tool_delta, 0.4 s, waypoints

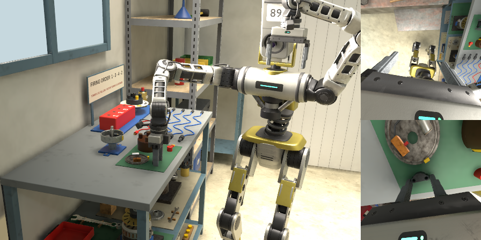R -71 588 1294, 0 100 0, 22 0 98, 46. L 372 183 1247, 0 100 0, -86 0 51, 110. Base. Camera 1455, 1 31 95, 100 -3 0

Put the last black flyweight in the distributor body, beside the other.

R502501488500499500489 L500500500 B500500500
